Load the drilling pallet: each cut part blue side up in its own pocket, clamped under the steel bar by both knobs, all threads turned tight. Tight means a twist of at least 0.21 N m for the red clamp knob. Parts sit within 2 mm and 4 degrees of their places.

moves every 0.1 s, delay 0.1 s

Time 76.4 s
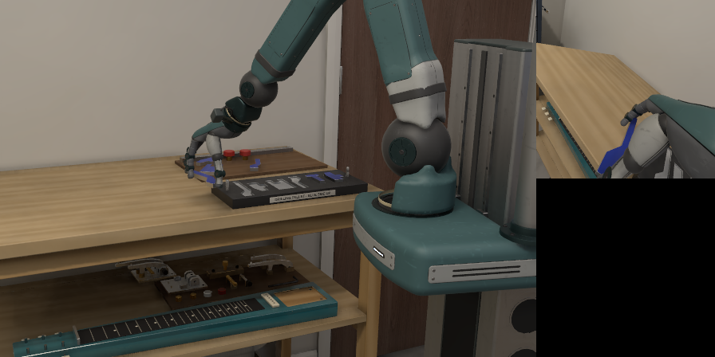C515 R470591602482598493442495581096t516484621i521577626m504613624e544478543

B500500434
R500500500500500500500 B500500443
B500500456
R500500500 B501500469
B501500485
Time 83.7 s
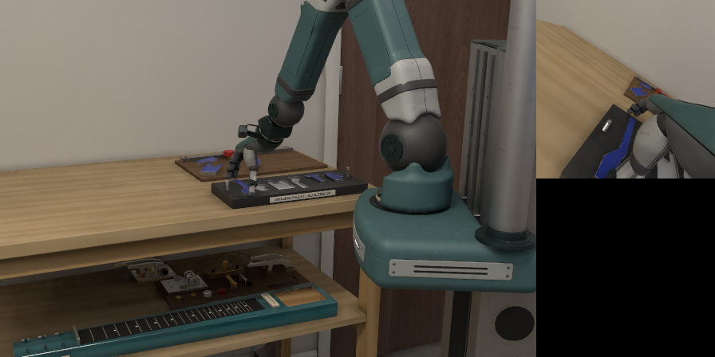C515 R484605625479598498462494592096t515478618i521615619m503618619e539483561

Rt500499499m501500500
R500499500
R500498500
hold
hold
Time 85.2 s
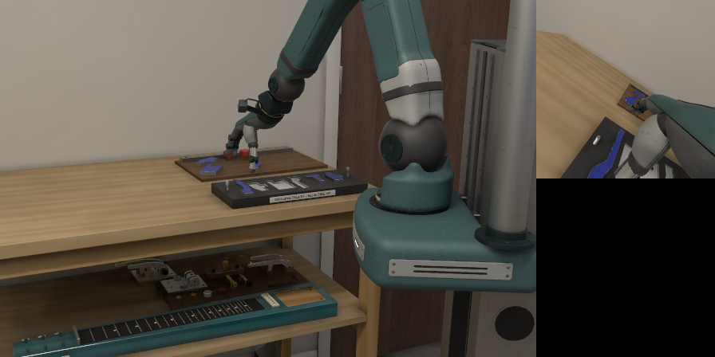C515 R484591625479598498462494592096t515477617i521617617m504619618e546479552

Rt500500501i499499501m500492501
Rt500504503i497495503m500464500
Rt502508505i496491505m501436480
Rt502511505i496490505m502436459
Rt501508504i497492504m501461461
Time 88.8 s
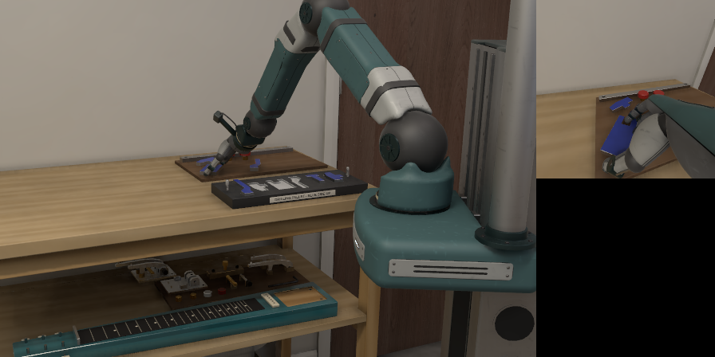C515 R463608676435576511517500599048t515504624i515590626m506544574e527507589

hold
Rt500512500i500489500
hold
Rt500512500i500489500
Rt500499500i500500499
Rt500499500i500499500m500500499
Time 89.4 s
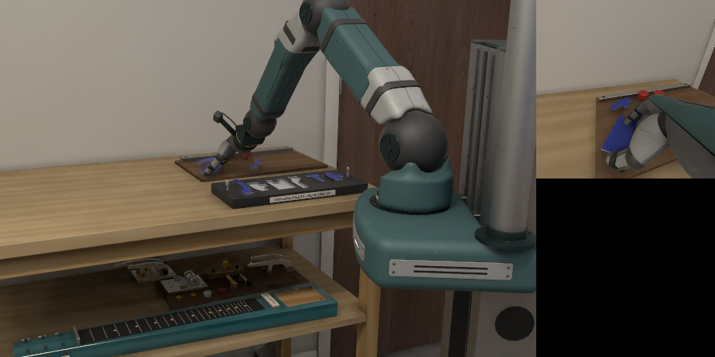C515 R463608676435576511517500599036t515512625i515582626m506544574e527507589

Rm500500498
R500500500498498497500t500502500i500497500m500500497
R499499501495494493500
R499498502493491489500t500503500
R498498502492490488500
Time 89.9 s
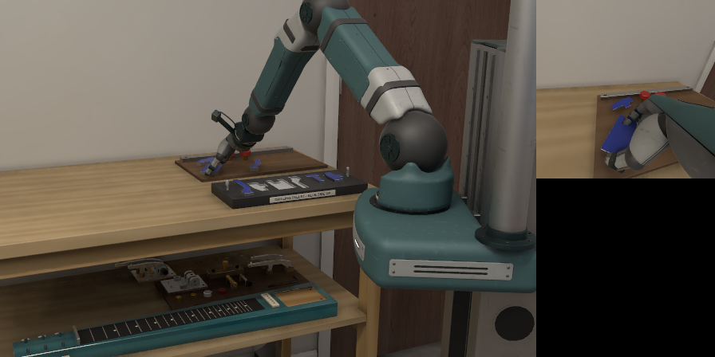C515 R463608676443582506510500599037t515511625i515581625m506544571e527507588

R498499502492489488500
R498499502493489488500m500500499
R499499502494488489500
R498499502495488489500
R498499502495487489500
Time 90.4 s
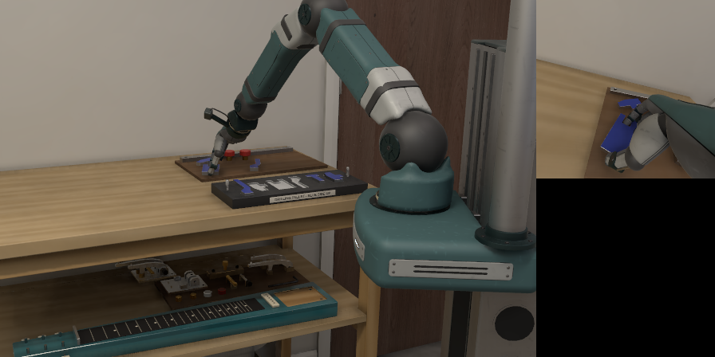C515 R463607676464593496489500599036t516511625i515581625m506544570e526508589

R498500502496487489500
R498500501497487489500
R498500501498487489500
R498500501498486489500
R498500501498486489500
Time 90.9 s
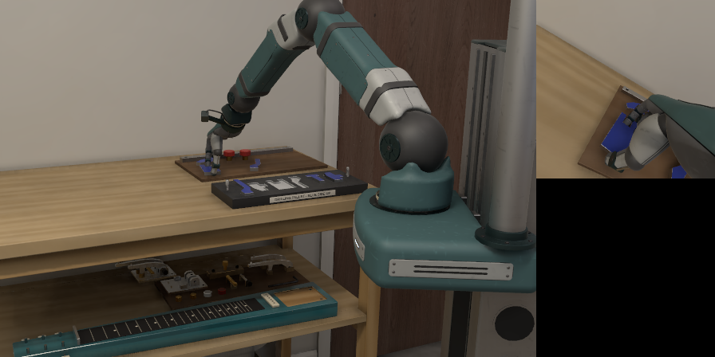C515 R463608676484599495466500594036t516511625i515582625m506544570e524510590

R498500501499486490500
R497500500499486490500
R497500500500486490500
R497500500501486490500
R498500500501489492500t498503500
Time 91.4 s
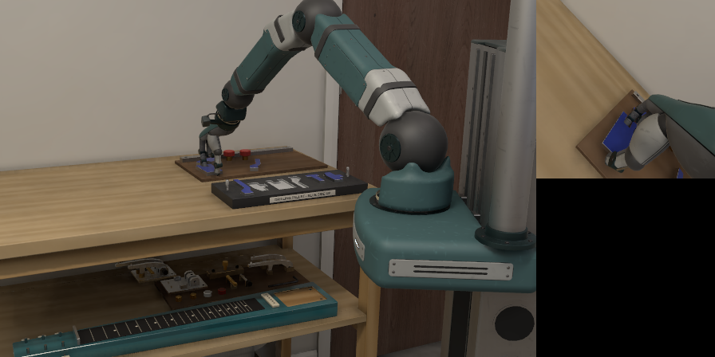C515 R462608676501600501443500582036t516511625i515582625m506544570e523511590

R499500500500494496500
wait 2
Rt501504500i501496500
Rt501509499i501491499m500500499
Rt501515498i501485498m500500497
R500499500t501516498i501484498
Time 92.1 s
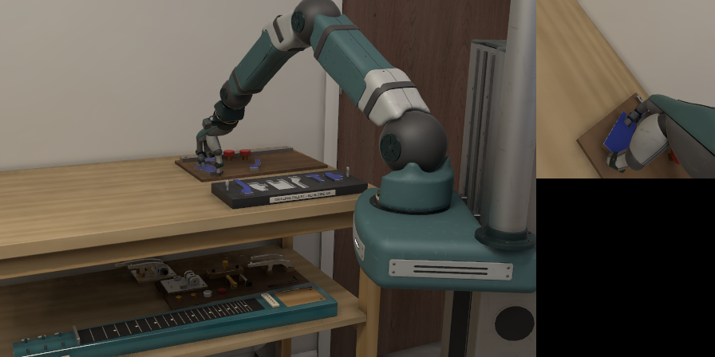C515 R462608676504600503439500579035t514512624i516581625m506544570e523511590

R500494500t501517498i501483498m500500497
R500487499m500500497
R501477497t502517498
R503471493m500500497
R508468481500502501500
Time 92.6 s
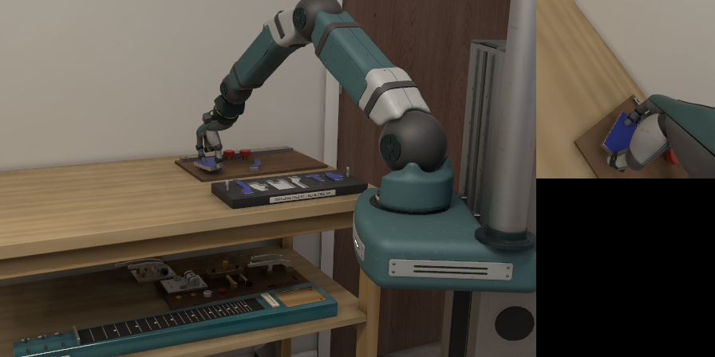C515 R463601675504600503439500579034t515513624i515580625m506544565e525506587

R514472467500504501500
R518481457500504501500
R520491452500505501500m500501499
R520498450499505501500
R518500449499505501500
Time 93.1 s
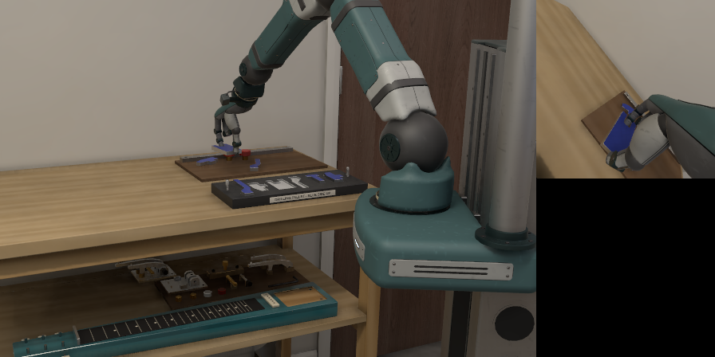C515 R479591662502600503445499583035t515513624i515580625m506545563e536490574

R517500448499505501500
R517500448499506502500
R516501448499506502500
R514504449500505501500
R512511454500504501500
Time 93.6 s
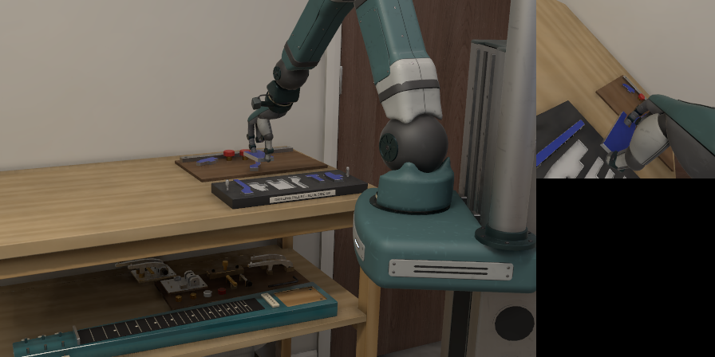C515 R499592643500600501453499588035t515513624i515580625m506545562e547480558

R510518462499504501500
R506521477
R503520491
R501513499
hold
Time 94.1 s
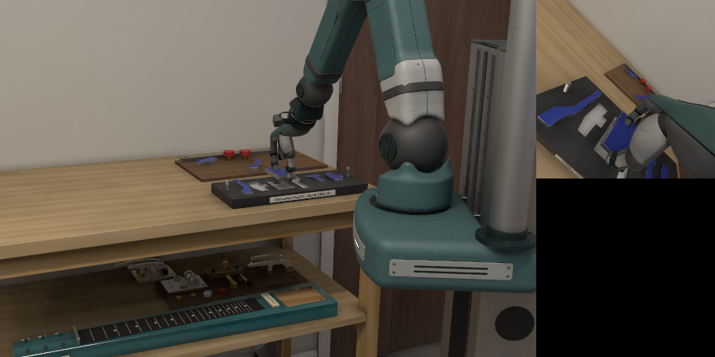C515 R508601633500600501457499590035t515513624i515580625m506545562e548480558

hold
hold
R500502500
R501505500
R501506500
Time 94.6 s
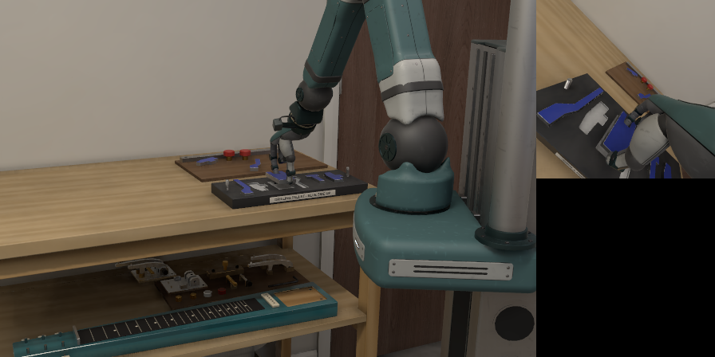C515 R508602633500600500457500590035t515513624i515580625m506545562e548480559

R500504500
R500502499
hold
hold
R500500500
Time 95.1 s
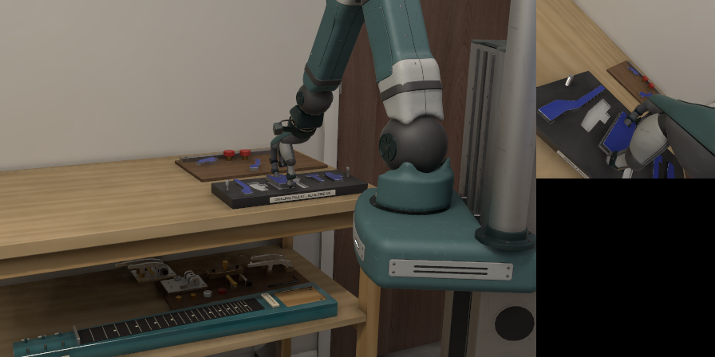C515 R508603633500600500457500590035t515513624i515580625m506545562e548481560

hold
R500501500
R500502500t501513499i501488499
Rt500504500i500496500
Rt500499500i500501500
Rt500497500i500503500
Rt500495500i500505500
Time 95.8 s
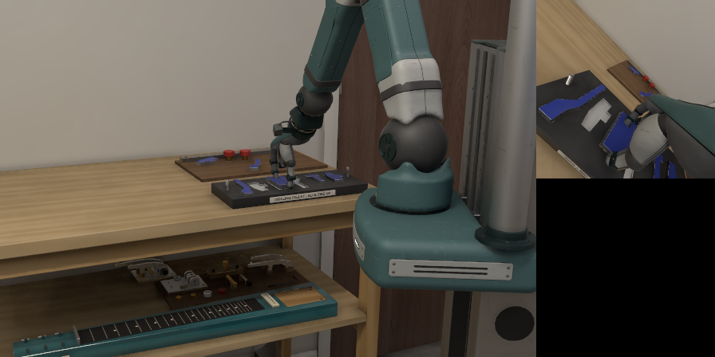C515 R508604633500600500457500590038t515511625i515582625m506545562e547481560

Rt500495500i500505500m500499505
Rm500499506
Rt500499500m500500506
Rm500500506
R500499500m500500506
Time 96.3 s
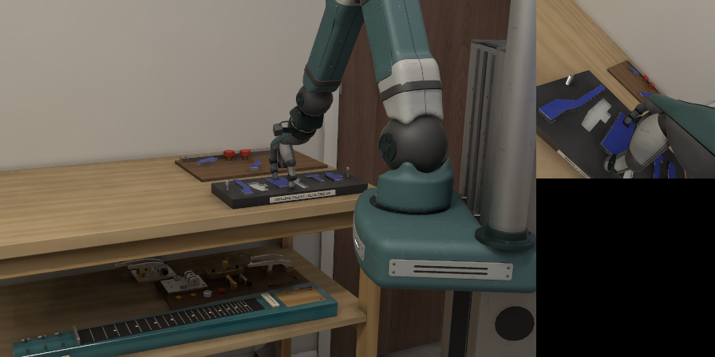C515 R508604633500600500457500590044t515506625i515587625m506544569e547481560

Rm500499505
R500499500
hold
hold
R500490500
R500481503t500504500i500495500
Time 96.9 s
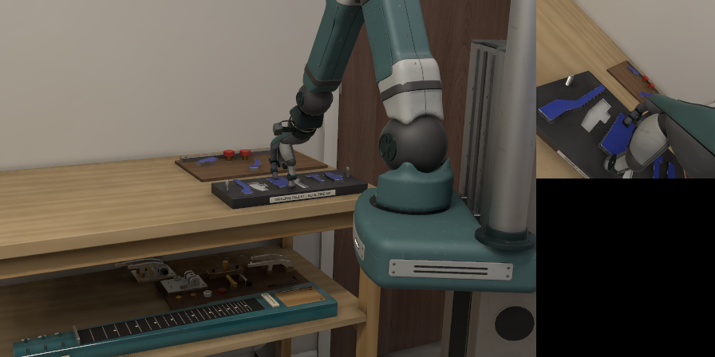C515 R508602633500600500457500590043t515507625i515587625m506543574e548480559

R499473515501499499500
R497473530500497499500i500495500
R496480545500496498500t500503500i500495500
R495490553500495498500t500503500
R494497556500495497500t500503500
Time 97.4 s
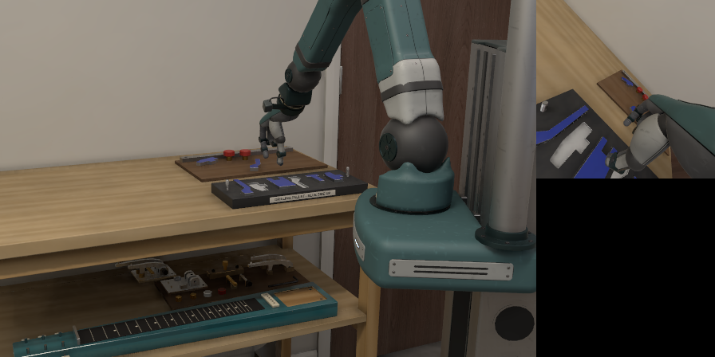C515 R499591647502600502452499588035t515511625i515580625m506543574e546482562

R494499557501495497500t500503500
R493500558501494497500t501503500i501495500
R492500557501495497500i501500500
R491500557502495497500t501505500i501495500m500500499
R491500557502495498500t500501500i500502500m500501500
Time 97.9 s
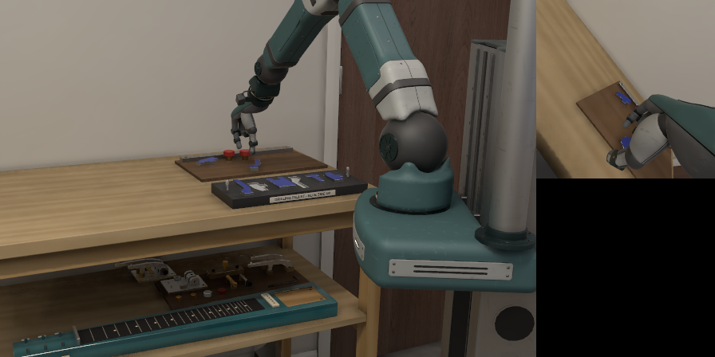C515 R482591671506600505444499583029t515516625i516577625m506543574e535495580

R491501556502495497500t499499500i499502500
R490501557502495497500m500500501
R489502557502495497500t500499500
R489505555501495498500
R491513543501496498500
